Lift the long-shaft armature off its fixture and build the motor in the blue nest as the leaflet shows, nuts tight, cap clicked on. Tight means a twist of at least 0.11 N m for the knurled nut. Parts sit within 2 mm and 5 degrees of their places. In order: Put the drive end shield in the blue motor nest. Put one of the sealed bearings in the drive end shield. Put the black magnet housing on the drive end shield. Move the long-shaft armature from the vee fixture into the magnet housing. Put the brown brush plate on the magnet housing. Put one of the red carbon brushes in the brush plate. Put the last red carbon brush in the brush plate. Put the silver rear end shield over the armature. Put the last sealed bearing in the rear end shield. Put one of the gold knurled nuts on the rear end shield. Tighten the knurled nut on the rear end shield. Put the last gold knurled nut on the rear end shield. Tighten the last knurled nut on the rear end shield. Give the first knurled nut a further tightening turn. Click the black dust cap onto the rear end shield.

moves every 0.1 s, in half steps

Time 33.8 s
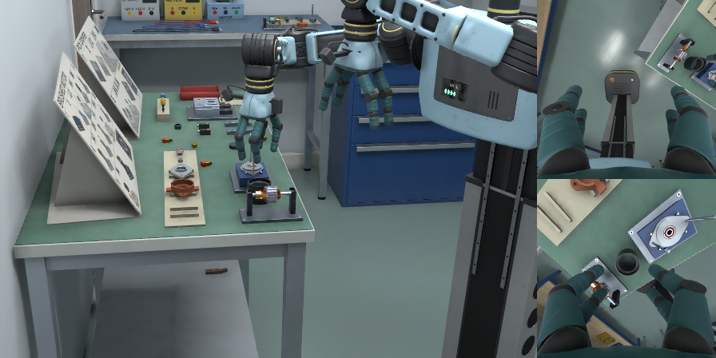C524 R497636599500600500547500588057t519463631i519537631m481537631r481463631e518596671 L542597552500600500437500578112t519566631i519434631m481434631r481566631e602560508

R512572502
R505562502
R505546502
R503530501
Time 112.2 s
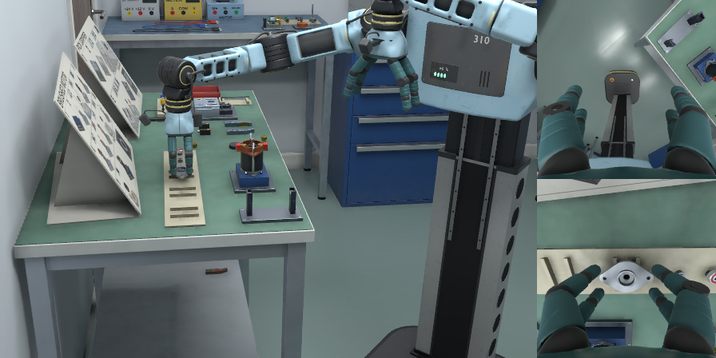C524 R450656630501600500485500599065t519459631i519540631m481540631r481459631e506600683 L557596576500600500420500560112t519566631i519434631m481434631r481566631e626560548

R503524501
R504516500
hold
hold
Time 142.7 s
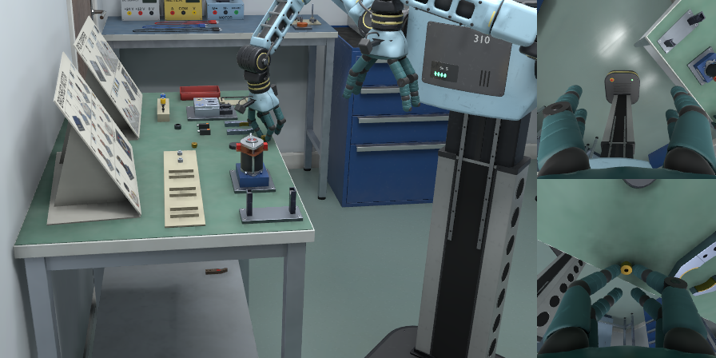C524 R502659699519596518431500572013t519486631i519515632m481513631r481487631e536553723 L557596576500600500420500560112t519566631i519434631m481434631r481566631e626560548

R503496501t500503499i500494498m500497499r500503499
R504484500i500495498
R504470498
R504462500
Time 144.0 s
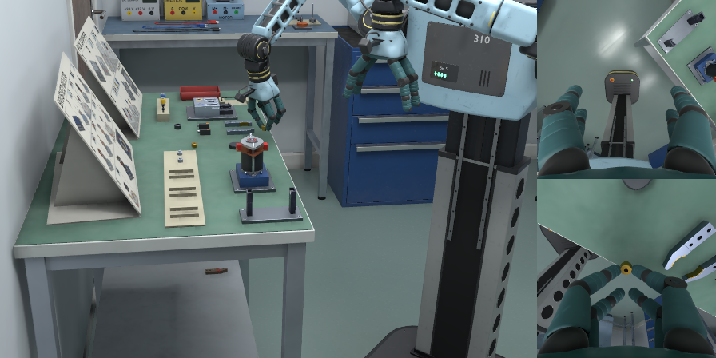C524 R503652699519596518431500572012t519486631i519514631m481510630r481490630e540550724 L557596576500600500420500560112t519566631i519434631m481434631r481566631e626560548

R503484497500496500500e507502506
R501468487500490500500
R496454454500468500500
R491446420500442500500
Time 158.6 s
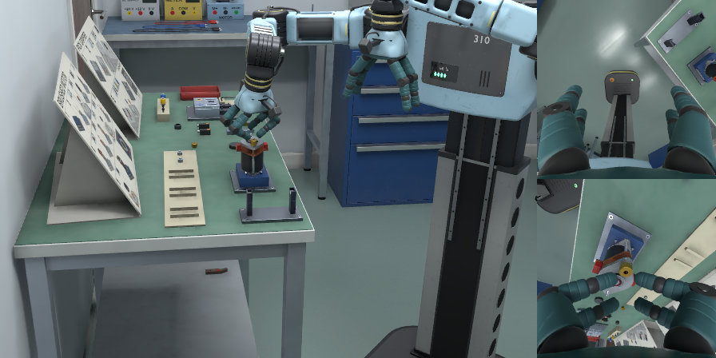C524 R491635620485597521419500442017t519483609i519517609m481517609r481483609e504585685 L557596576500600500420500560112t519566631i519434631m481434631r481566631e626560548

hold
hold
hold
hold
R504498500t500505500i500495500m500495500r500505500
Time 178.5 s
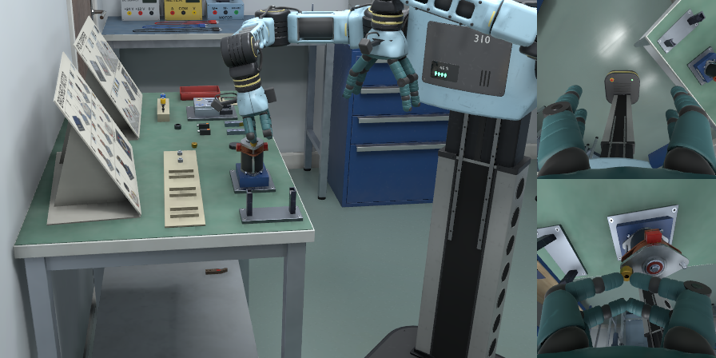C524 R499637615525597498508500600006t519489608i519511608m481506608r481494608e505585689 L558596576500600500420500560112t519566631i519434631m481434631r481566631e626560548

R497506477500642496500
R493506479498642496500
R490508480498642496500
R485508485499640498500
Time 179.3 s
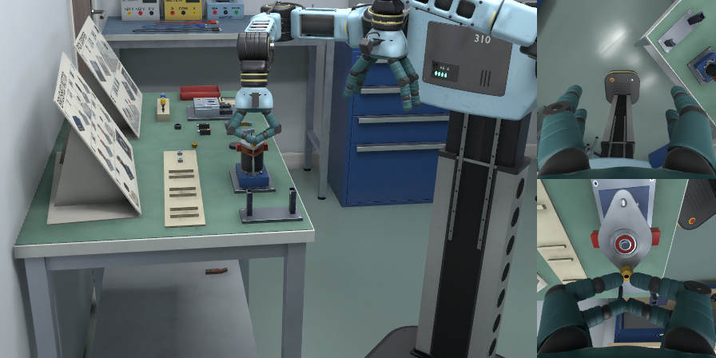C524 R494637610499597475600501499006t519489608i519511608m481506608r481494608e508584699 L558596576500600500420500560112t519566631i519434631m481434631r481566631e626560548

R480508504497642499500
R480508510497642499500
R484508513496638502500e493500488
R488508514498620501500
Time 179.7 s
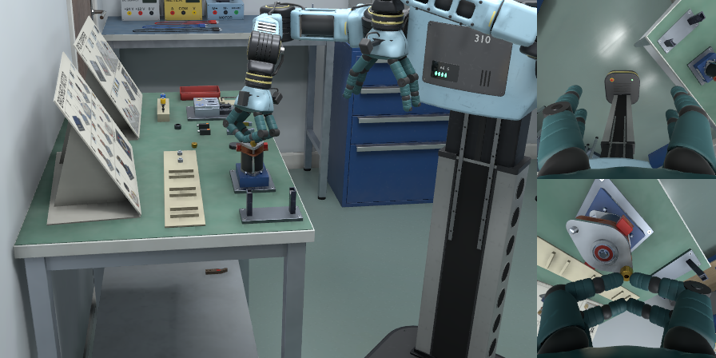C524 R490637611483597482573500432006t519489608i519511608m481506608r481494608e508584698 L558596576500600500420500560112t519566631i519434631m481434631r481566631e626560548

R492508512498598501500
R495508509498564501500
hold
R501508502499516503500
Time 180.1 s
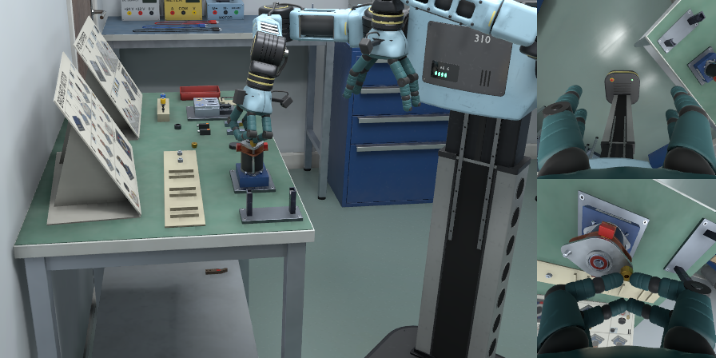C524 R489637613478597488546500411006t519489608i519511608m481506608r481494608e507584696 L558596576500600500420500560112t519566631i519434631m481434631r481566631e626560548

hold
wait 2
R502504499i500498500m500498499
R502502499t500501500i500499500m500499500r500501500
R502496499t500499500i500501500m500501500r500499500
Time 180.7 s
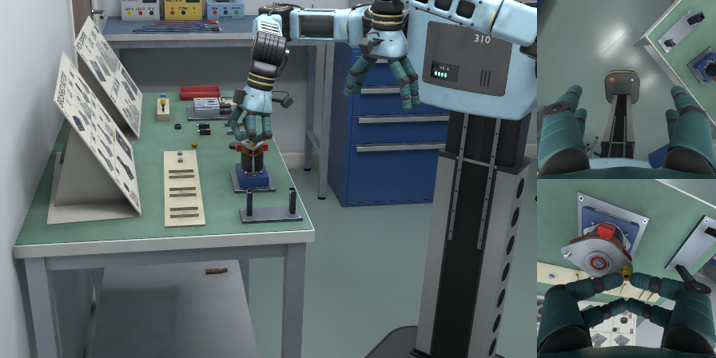C524 R489637613477597488545500411006t519489608i519511608m481507609r481493608e507584696 L558596576500600500420500560112t519566631i519434631m481434631r481566631e626560548

R502492499500496500500t500497500i500503500m500503500r500497500
R505490496500476500500t500494500i500506500m500505500r500495500
R508490494500448500500t500495500i500504500m500506500r500494500
R513492490501412502500t500498500i500502500m500507500r500493500
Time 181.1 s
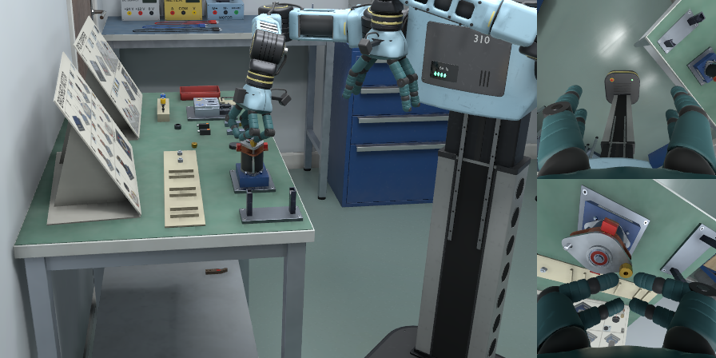C524 R489636612479597485558500419015t519484608i519516608m481512609r481488608e507584696 L557596576500600500420500560112t519566631i519434631m481434631r481566631e626560548

R517494489498384501500t500499501i500501501
R521496487498364501500m500504500
R524498490498356501500r500498501
R526500494498352501500
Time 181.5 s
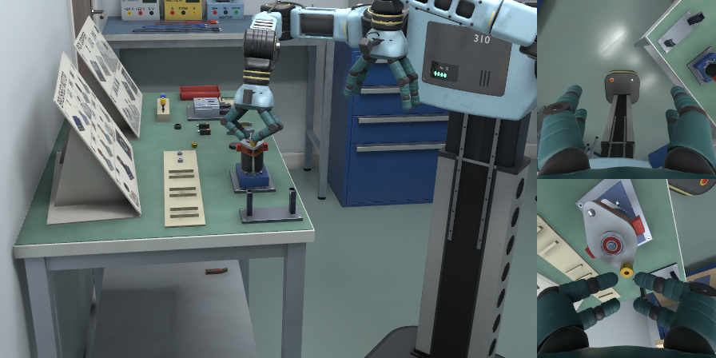C524 R493636610494597475597500476017t519483609i519516609m481516609r481484609e508583699 L557596576500600500420500560112t519566631i519434631m481434631r481566631e626560548

R528498499498350501500
R528498504498350501500
R527498508498348501500
R523498514498348501500e487506469
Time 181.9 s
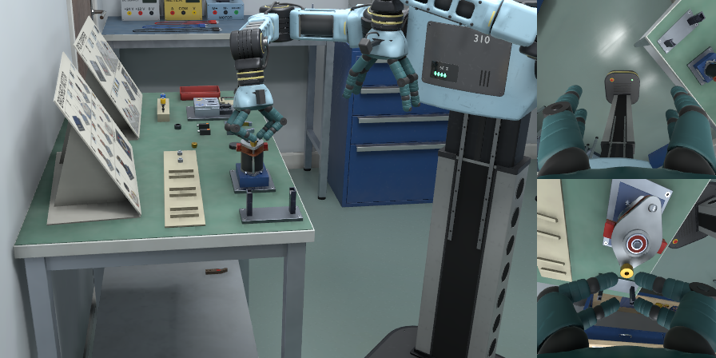C524 R497636611514597478585500553017t519483609i519516609m481517609r481484609e507584698 L557596576500600500420500560112t519566631i519434631m481434631r481566631e626560548

R522498517500348500500e486506460
R517498521500350500500e485504459
R514498524500350500500e485504454
R509498527500350500500
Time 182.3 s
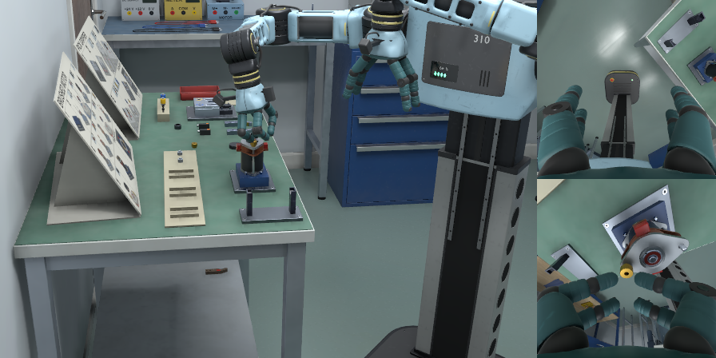C524 R499636614525597495521500598017t519483609i519516609m481517609r481484609e505585692 L557596576500600500420500560112t519566631i519434631m481434631r481566631e626560548

R504498526500350500500
R497498525500348500500
R494498522500348500500
R489498520500350500500
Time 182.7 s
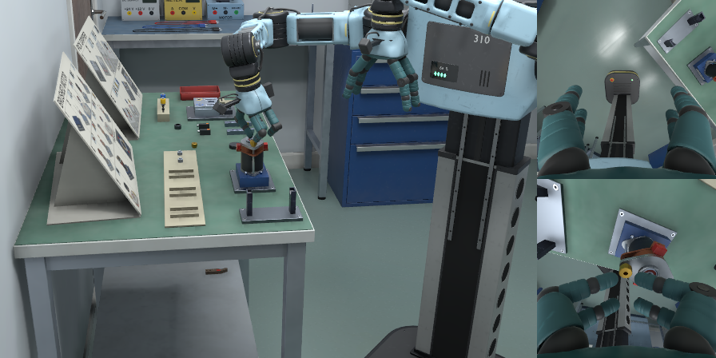C524 R498636618521597514443500582017t519483609i519516609m481517609r481484609e504586686 L557596576500600500420500560112t519566631i519434631m481434631r481566631e626560548

R485498517502350499500
R482498514502350499500
R480498510501350502500
R480500504501350502500e498492496
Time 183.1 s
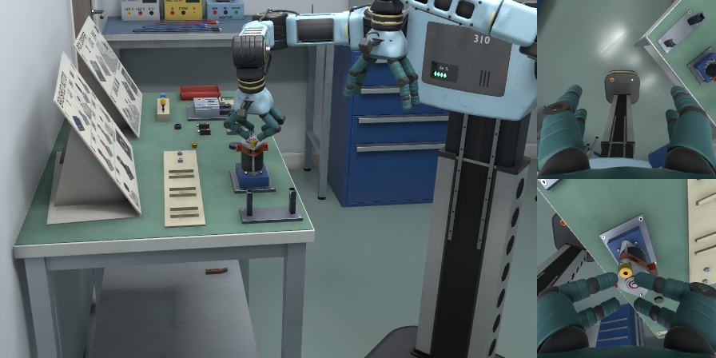C524 R495636621504597525401500517017t519483609i519516609m481517609r481484609e503586683 L557596576500600500420500560112t519566631i519434631m481434631r481566631e626560548

R480502499501352502500
R481504495503370501500
R487506495502394499500
R491504495500430500500
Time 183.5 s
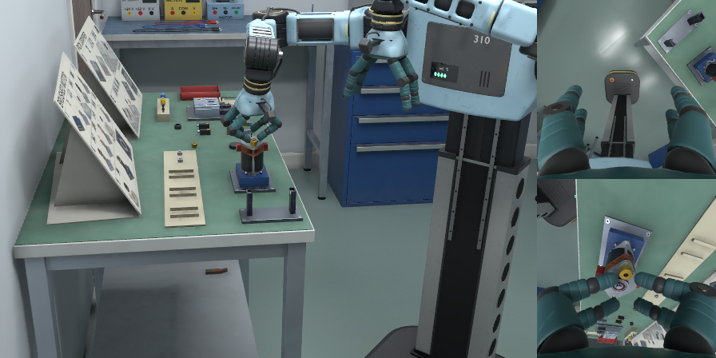C524 R491637620487597523413500451017t519483609i519516609m481517609r481484609e503585684 L557596576500600500420500560112t519566631i519434631m481434631r481566631e626560548

R497502497500462500500
hold
hold
hold
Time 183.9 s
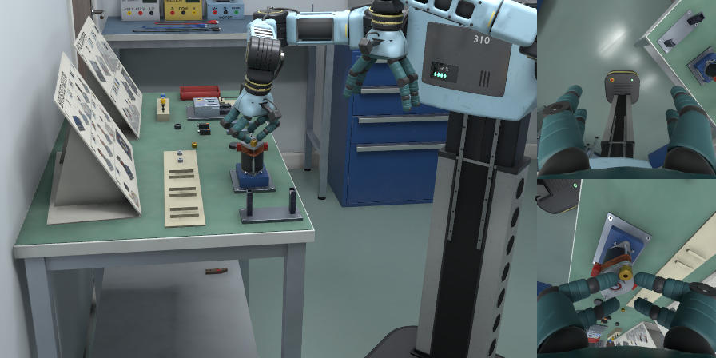C524 R491637620485597521419500442017t519483609i519516609m481517609r481484609e504585684 L557596576500600500420500560112t519566631i519434631m481434631r481566631e626560548

hold
Rt500505500i500495500m500495500r500505500
hold
Rt500505500r500505500
Rt500499500i500495500m500495500r500505500
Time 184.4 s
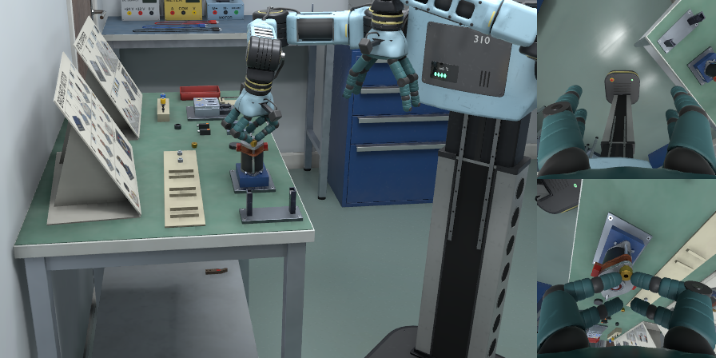C524 R491637620485597521419500442008t519488609i519512609m481512609r481488609e504585684 L557596576500600500420500560112t519566631i519434631m481434631r481566631e626560548

Rt500499500i500498500m500495500r500505500
Ri500501500r500505500
Rm500495500r500505500
Ri500499500m500497500r500502500
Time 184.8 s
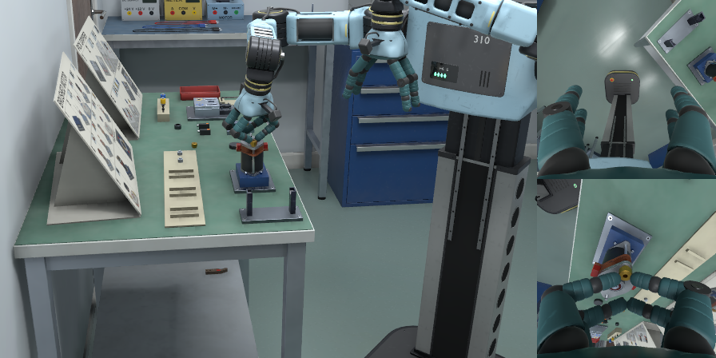C524 R491637620485597521419500442009t519486609i519512609m481507609r481493609e504585684 L557596576500600500420500560112t519566631i519434631m481434631r481566631e626560548

Rt500503498i500495498m500497498r500503497
hold
Ri500495498r500503497
R505502502
R505506502500502500500
R506508504500520500500
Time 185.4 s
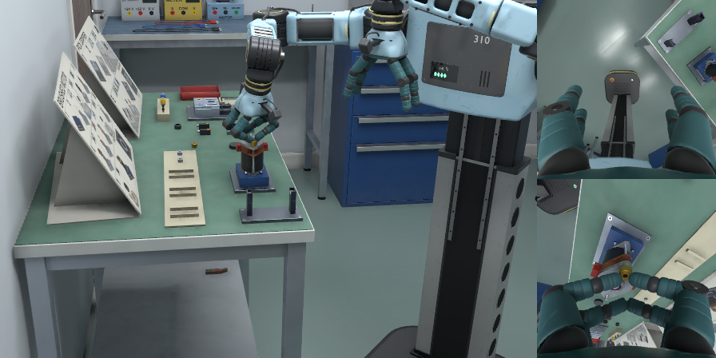C524 R491637620485597521418500443006t519488608i519510608m481507608r481494608e504585685 L557596576500600500420500560112t519566631i519434631m481434631r481566631e626560548

R509508507500544500500t500502500
R515508509502578499500
R521508509502606499500
R525508507502626499500
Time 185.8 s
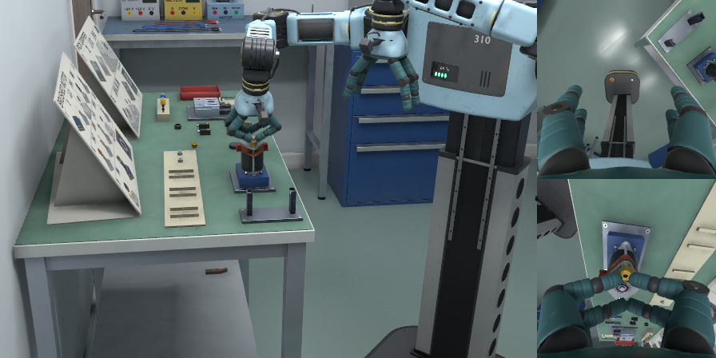C524 R493637621495597524402500480006t519488608i519510608m481507608r481494608e503586683 L558596576500600500420500560112t519566631i519434631m481434631r481566631e626560548

R528508504503636501500
R527508497503640501500
R526508494504640498500
R524508490504640498500e502500510
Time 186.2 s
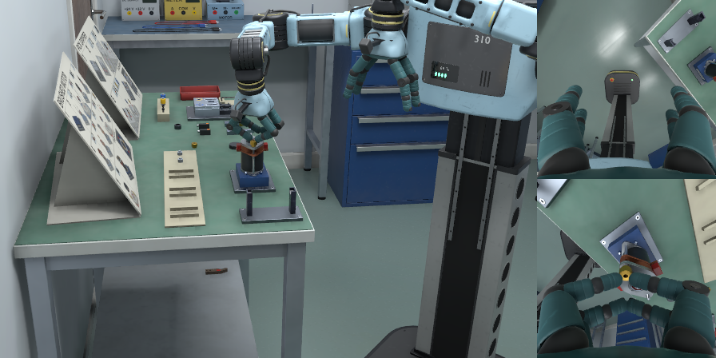C524 R497637620513597521414500550006t519488608i519510608m481507608r481494608e503587683 L558596576500600500420500560112t519566631i519434631m481434631r481566631e626560548

R522508485504640498500e503494518
R518508482502642499500e505498522
R515508479501642497500e506498530
R510508476501642497500
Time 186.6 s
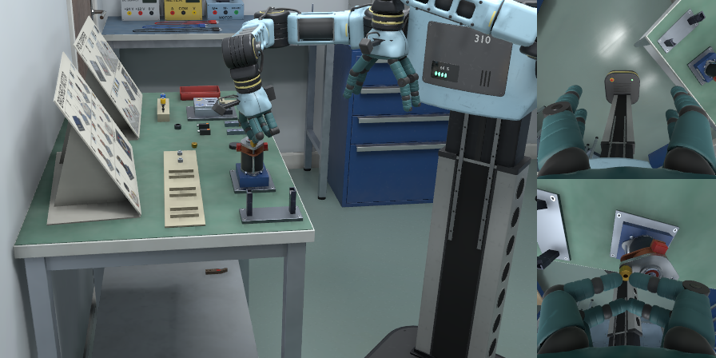C524 R499637617524597507471500596006t519488608i519510608m481507608r481494608e504586687 L558596576500600500420500560112t519566631i519434631m481434631r481566631e626560548

R505508476500642496500
R501508476500642496500
R496508476500642496500
R491508478499640498500
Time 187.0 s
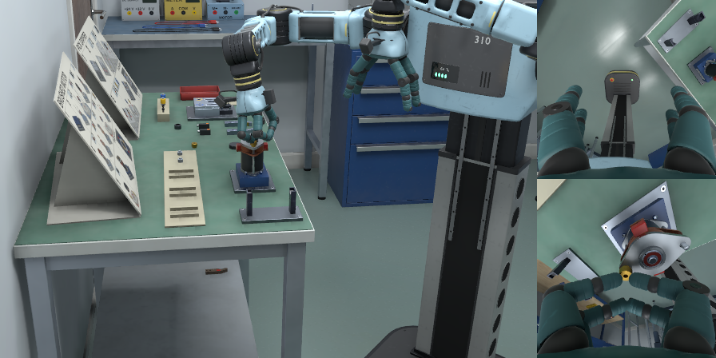C524 R499637613522597489544500590006t519488608i519510608m481507608r481494608e506585692 L558596576500600500420500560112t519566631i519434631m481434631r481566631e626561549

R487508479499640498500
R483508485498640496500
R479508487498642496500
R477508492497642497500
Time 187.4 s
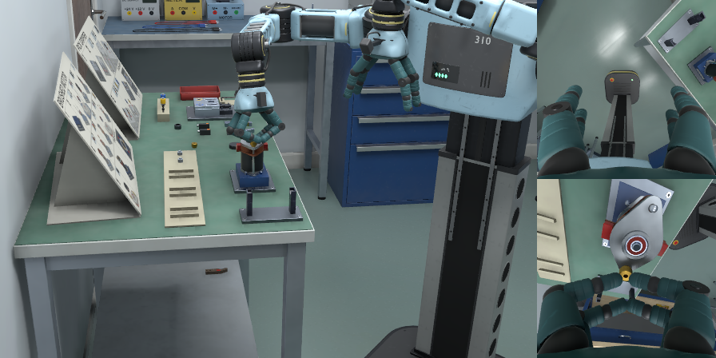C524 R496637610509597477593500536006t519488608i519510608m481507608r481494608e507584697 L558596576500600500420500560112t519566631i519434631m481434631r481566631e626561549

R477508497497642499500
R477508501497640499500
R476508505497640499500
R479508511497640499500e496498491
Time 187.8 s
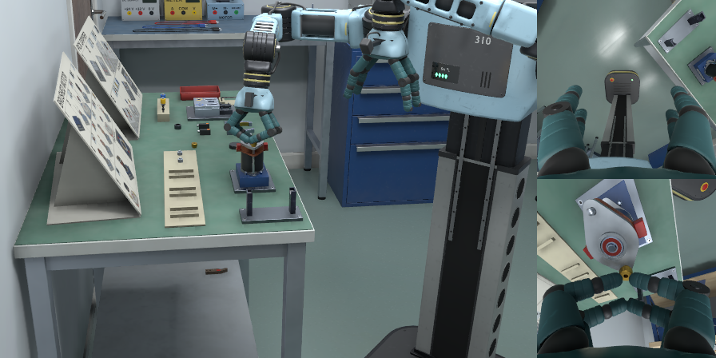C524 R492637610490597477593500463006t519488608i519511608m481507608r481494608e508584699 L558596576500600500420500560112t519566631i519434631m481434631r481566631e626561549

R480508515498638501500e494500485
R485508515498622501500e492500482
R489508515498598501500
R494508511498564501500
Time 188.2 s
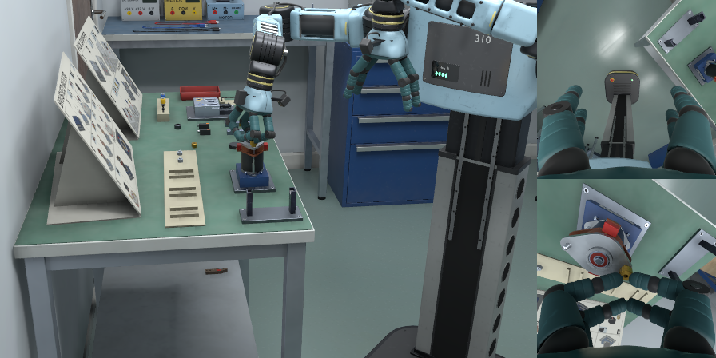C524 R489637612479597486554500416006t519488608i519511608m481507608r481494608e507584696 L558596576500600500420500560112t519566631i519434631m481434631r481566631e626560548

hold
hold
hold
hold
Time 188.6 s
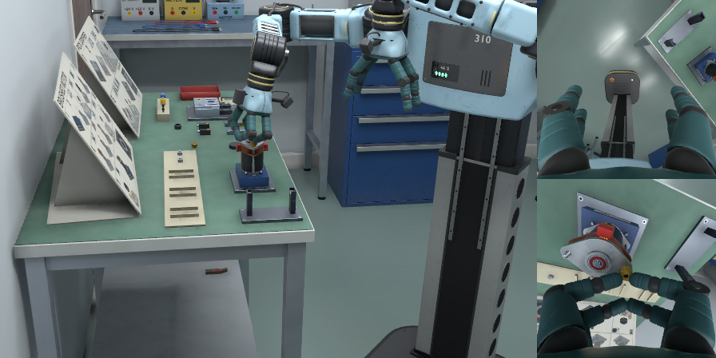C524 R489637613478597488545500411006t519488608i519511608m481507608r481494608e507584696 L558596576500600500420500560112t519566631i519434631m481434631r481566631e626560548

Rt500501501i500495498
Ri500496498
R501504502t500501500i500499499m500499499r500501499
R501502502t500499500i500501500m500501500r500499500
R501494502t500496500i500503500m500503500r500496500
R501482502t500494500i500505500m500505500r500495500
R503464501t500491501i500510501m500512500r500488500
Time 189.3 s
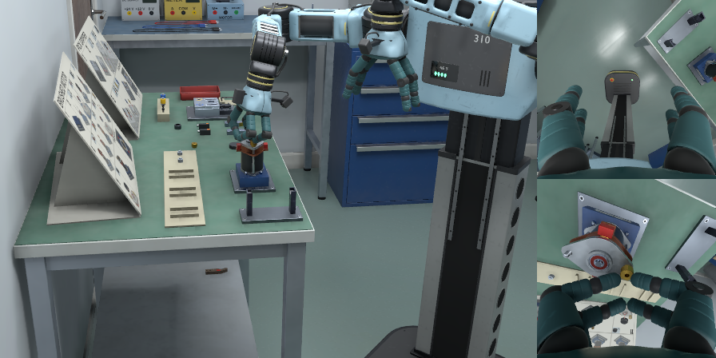C524 R489637613478597488545500411011t519485608i519513608m481509608r481491609e507584696 L557597576500600500420500560112t519566631i519434631m481434631r481566631e626560548

R504450500t500495501i500508501
R504448500i500505501
R504458500i500501501m500504501
R502468499
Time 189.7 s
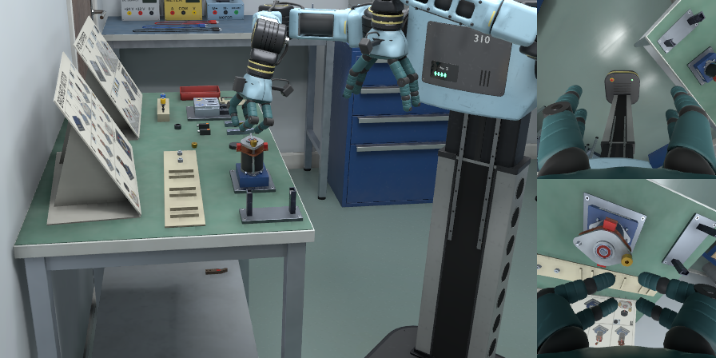C524 R489629613477597488545500411024t519480608i519520609m481519609r481481609e507583696 L558596576500600500420500560112t519566631i519434631m481434631r481566631e626560548

R502480499r500499500
R503488501
hold
hold
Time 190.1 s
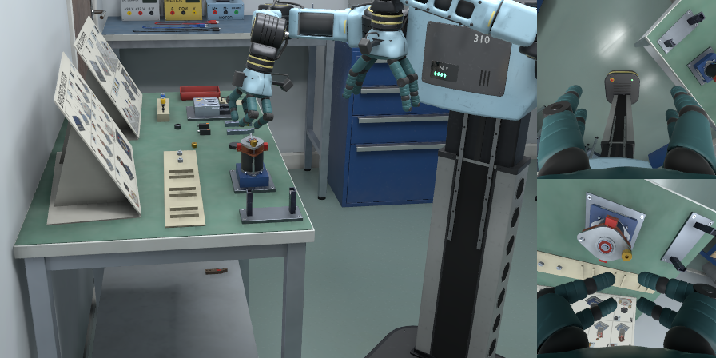C524 R489627613477597488545500411023t519480609i519520609m481520609r481480609e506583695 L557596576500600500420500560112t519566631i519434631m481434631r481566631e626560548

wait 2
Rt500498503i500502502m500502502r500498503
Rt500488514i500511513m500511513r500488514
Rt500474521i500528521m500528521r500472521
Rt500464519i500539519m500539519r500461519
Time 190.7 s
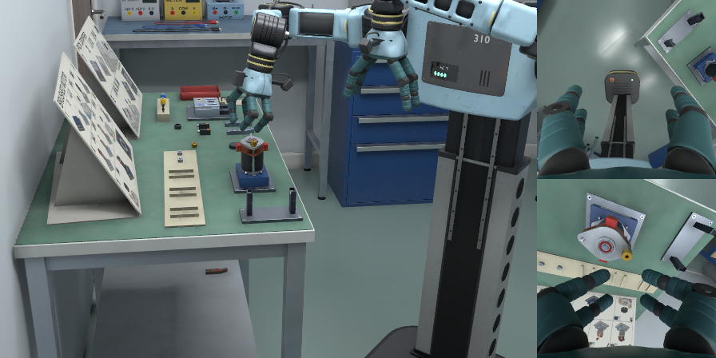C524 R489627613477597488545500411045t519469622i519530621m481530621r481470621e506583695 L557596576500600500420500560112t519566631i519434631m481434631r481566631e626560548

Rt500466509i500535511m500535511r500465511
Ri500520503m500520503r500480503
Rt500490499i500511499m500511499r500489499
Ri500505499m500505499
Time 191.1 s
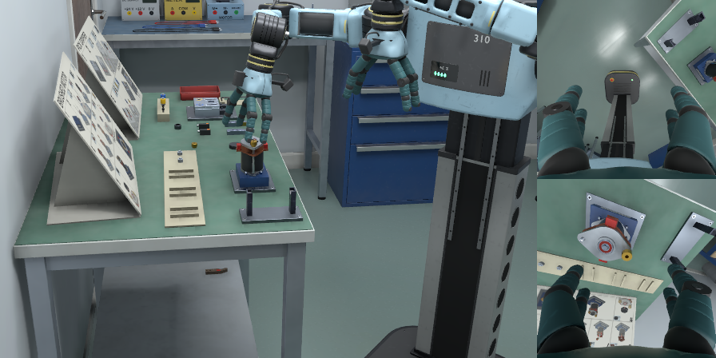C524 R489627613477597488545500411112t519435631i519563631m481563632r481437632e506583695 L557596576500600500420500560112t519566631i519434631m481434631r481566631e626560548

hold
R499498507t500513500i500488500m500488500r500512500
R489498522t500513500m500487500
R474500547501498502500t500512500i500488500m500488500r500512500
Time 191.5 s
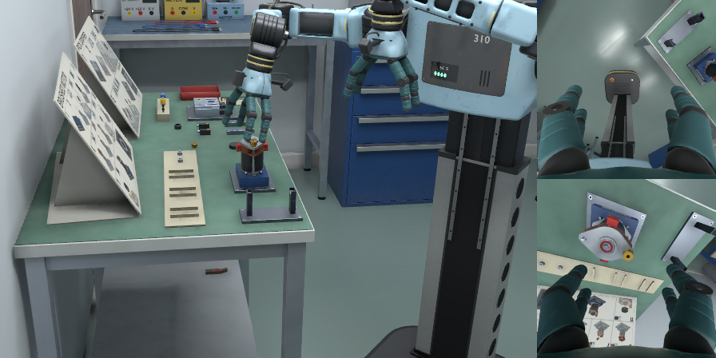C524 R488627614477597488545500411097t519444631i519557632m481557632r481443632e507582696 L557596576500600500420500560112t519566631i519434631m481434631r481566631e626560548

R455500579t500511500i500489500m500489500r500511500
R438502608501496502500t500512500i500489500m500489500r500511500
R424502631500496500500t500512500i500489500m500489500r500511500
R418510642500494500500t500511500i500489500m500489500r500511500
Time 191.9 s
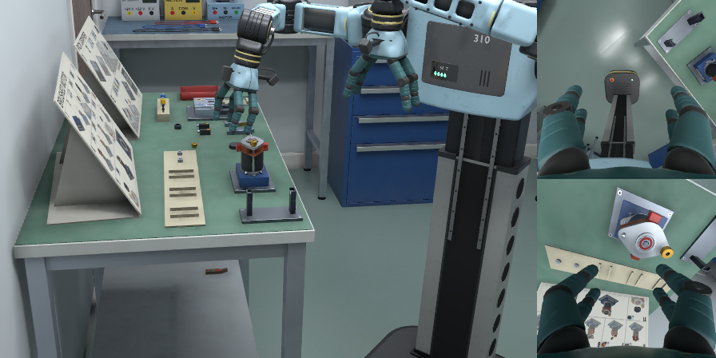C524 R479628628477597488547500411071t519457631i519545631m481545631r481455631e513580708 L557596576500600500420500560112t519566631i519434631m481434631r481566631e626560548

R415526645500494500500t500512500i500489500m500489500r500511500e561482579
R415544645501494502500t500512500i500489500m500489500r500511500e557486565
R418562642501496502500t500512500i500488500m500488500r500512500e550492553
R419574639501496502500t500512500i500488500m500488500r500512500
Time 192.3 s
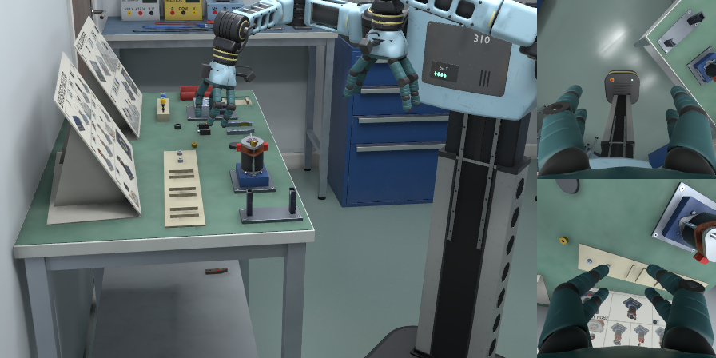C524 R466633650478597487550499413045t519471631i519533631m481533631r481467632e522577720 L557596576500600500420500560112t519566631i519434631m481434631r481566631e626560548

R421578639501496502500t500506500i500488500m500488500r500512500
R428576629501496502500t500505500i500494500m500494500r500506500
R437566615501496502500i500494500m500494500r500506500
R452554587t500506499i500493498m500493498r500507498
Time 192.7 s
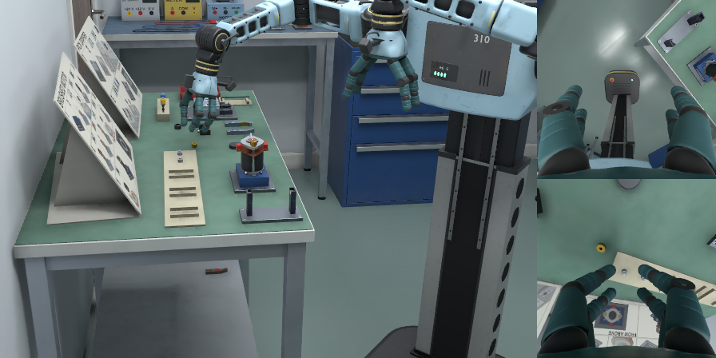C524 R454645670479597486552499414027t519479631i519523631m481523631r481477632e526576723 L557596576500600500420500560112t519566631i519434631m481434631r481566631e626560548

R470542558t500501499i500498499m500498499r500502499
R484532530i500499500m500499500
R495522513
Rt500499501
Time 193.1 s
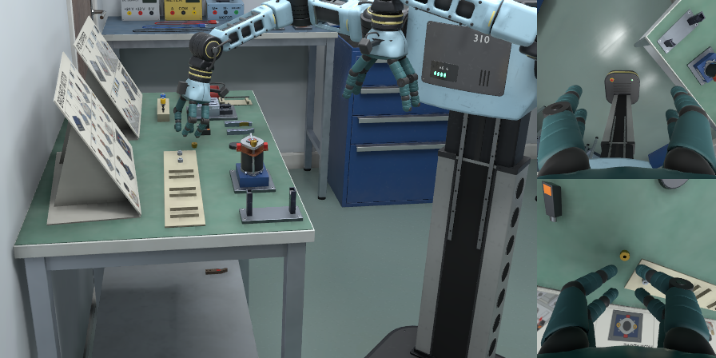C524 R449651677478597486552499415023t519480630i519520631m481520631r481480631e525576722 L557596576500600500420500560112t519566631i519434631m481434631r481566631e627560548

R501506502
hold
hold
hold
